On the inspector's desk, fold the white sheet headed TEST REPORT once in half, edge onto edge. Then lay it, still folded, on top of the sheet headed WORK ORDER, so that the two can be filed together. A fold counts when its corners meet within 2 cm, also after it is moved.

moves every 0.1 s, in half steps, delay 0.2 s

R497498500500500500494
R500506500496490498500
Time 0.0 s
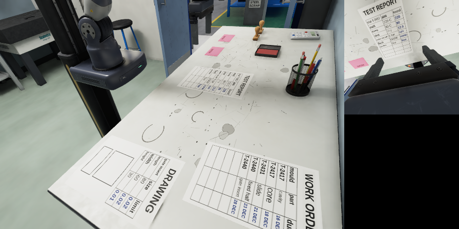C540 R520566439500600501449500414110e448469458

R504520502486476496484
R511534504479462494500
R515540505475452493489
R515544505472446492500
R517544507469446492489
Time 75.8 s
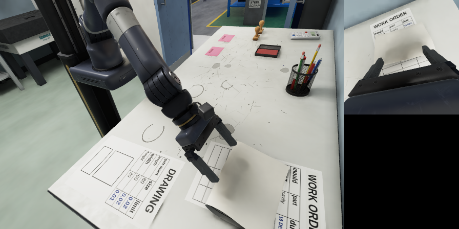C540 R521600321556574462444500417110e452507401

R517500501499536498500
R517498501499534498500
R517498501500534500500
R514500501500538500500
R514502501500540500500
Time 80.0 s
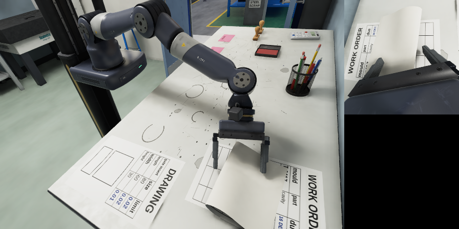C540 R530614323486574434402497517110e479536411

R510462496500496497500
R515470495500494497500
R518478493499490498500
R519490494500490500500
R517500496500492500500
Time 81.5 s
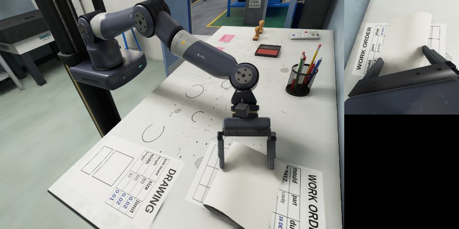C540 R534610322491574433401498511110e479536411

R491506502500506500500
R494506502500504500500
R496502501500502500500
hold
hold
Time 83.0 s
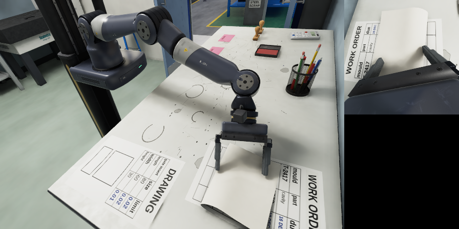C540 R531615322484574435402494517110e479542411

R497504500500500500495
R496504501501498502500
R493504504500498503490
R491504505500498503500
R493504504503496503497
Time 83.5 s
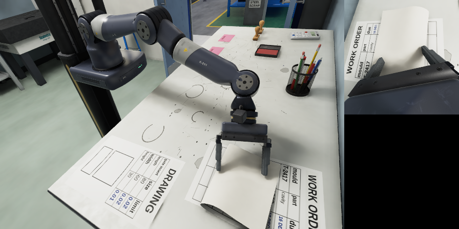C540 R531615322485574434402495517105e479541411

R493504504503496503500
R491504505501496504497
R491504505
R491504505503496503500
hold
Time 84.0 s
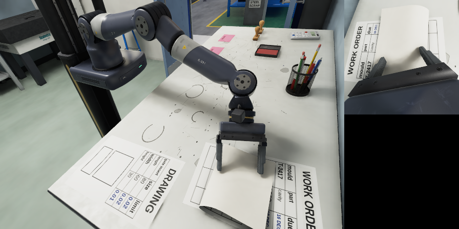C540 R530615323486574434401494514095e479538411

hold
hold
hold
hold
hold
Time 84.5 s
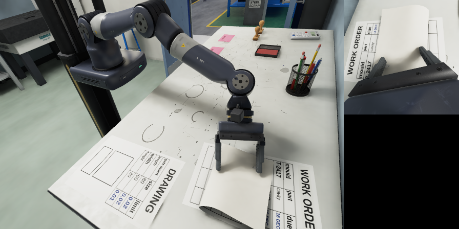C540 R530615323487574434401493512094e479536411

hold
R496500501
R496496501
R496490501
R498484501
R502480499
R503480497
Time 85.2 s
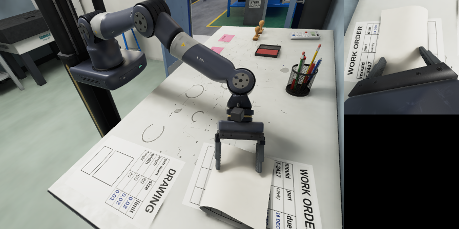C540 R529614323486574434401492512094e478536411

R503480497
R502480499
R502478499
R503478500
R503476500
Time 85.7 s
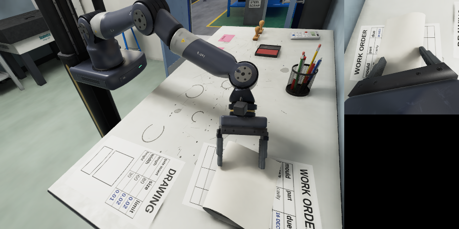C540 R530609323486574434401492512094e478534411

R502476499
R499484498
hold
hold
R497500505499510496490
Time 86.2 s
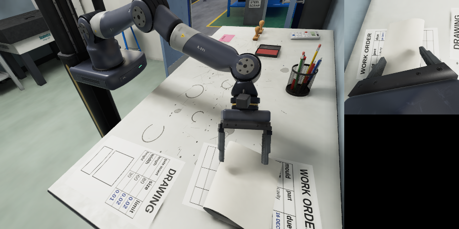C540 R531604322486574434401492512094e478532412

R495502507498518491481
R494504508498518491500
R494506508499516493500
R497512505499510496500
R497518503
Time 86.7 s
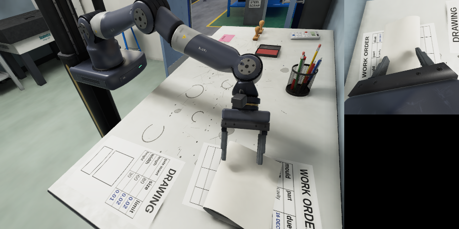C540 R530605323483574435403497523075e479533412

R494516502
R491514505
R488512505500502500500
R487508506
R485510507502502499500
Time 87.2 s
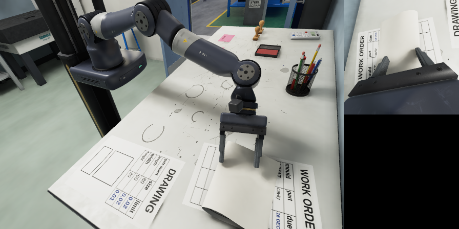C540 R529610324481574436404498526075e479535412

R487508506
R488510505500502500500
R490510506500504500500
R491510505
R493510504
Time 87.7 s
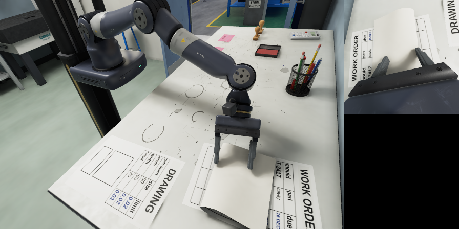C540 R526613326480574436404499528075e479533412

R493510504
R494508502
R496504501
hold
hold
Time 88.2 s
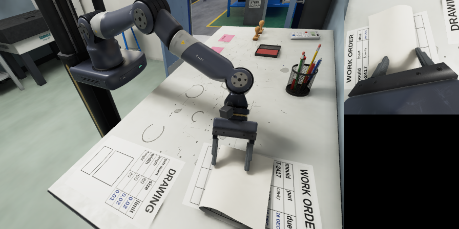C540 R525616326480575437404499529075e479534412

hold
hold
hold
hold
hold
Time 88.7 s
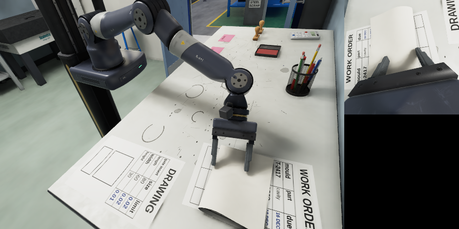C540 R524616326480575437404499529075e478534412

hold
R498500501
R498506501
R498510501
R498512501
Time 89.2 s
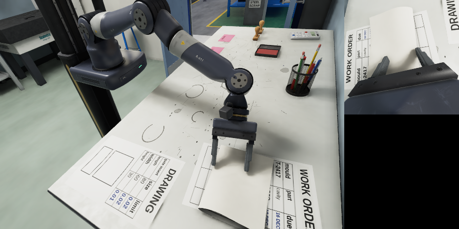C540 R524616327480575437404499529075e479534412

hold
R497512503
hold
hold
hold
